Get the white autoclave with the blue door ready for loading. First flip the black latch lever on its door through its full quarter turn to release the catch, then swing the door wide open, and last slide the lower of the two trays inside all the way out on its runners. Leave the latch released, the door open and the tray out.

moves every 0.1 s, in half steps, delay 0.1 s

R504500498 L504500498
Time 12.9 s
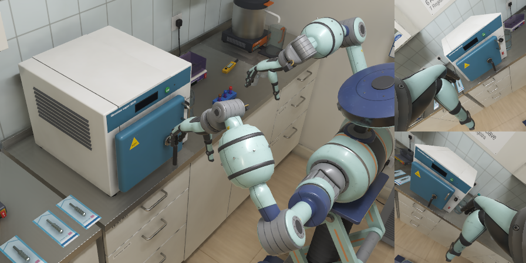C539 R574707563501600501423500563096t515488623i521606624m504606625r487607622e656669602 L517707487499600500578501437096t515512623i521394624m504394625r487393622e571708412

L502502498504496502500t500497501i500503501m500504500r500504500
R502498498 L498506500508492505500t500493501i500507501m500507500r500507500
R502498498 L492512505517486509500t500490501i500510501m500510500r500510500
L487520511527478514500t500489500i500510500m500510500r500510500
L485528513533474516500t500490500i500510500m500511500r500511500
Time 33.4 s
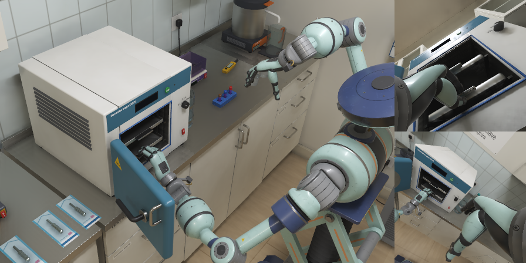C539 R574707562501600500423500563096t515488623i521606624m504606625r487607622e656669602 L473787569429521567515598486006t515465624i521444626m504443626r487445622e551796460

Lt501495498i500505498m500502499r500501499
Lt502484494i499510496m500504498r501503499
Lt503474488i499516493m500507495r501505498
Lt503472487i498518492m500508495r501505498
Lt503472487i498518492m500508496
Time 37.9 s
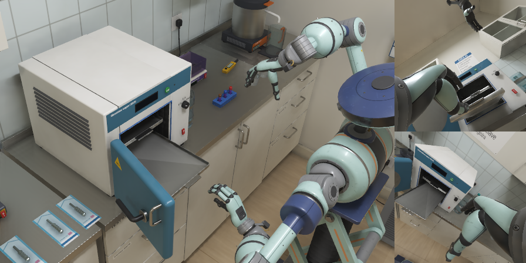C539 R574707562501600500423500563096t515488623i521606624m504606625r487607622e655669602 L541784515430521568515598485041t515481624i521426625m504426625r488425621e561751413

L513494489
L508496493
hold
hold
hold
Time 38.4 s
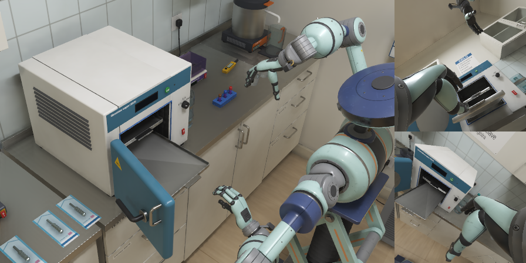C539 R574707563501600500423500563096t515488623i521606624m504606625r487607622e655669602 L544783512429521568515598485040t515481624i521426625m504426625r488425621e559749413

hold
hold
L502500496
hold
L502500496
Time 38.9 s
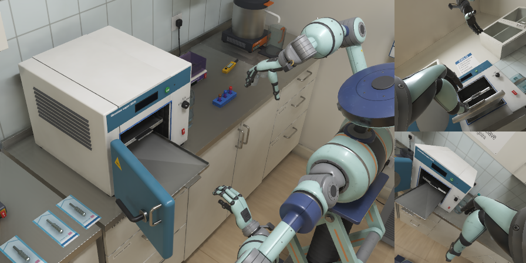C539 R574707563501600500423500563096t515488623i521606624m504606625r487607622e655669602 L544784512429521568515598486040t515481624i521426625m504426625r488425621e560749413

hold
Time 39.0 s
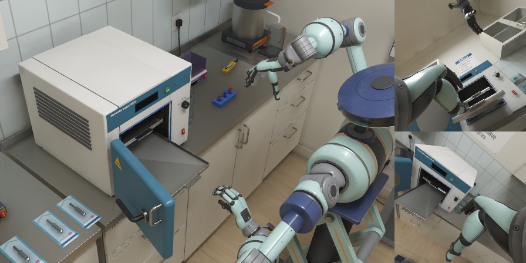C539 R574707563501600500423500563096t515488623i521606624m504606625r487607622e655669602 L544784512429521568515598486040t515481624i521426625m504426625r488425621e560749413

hold
hold
hold
hold
hold
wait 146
done
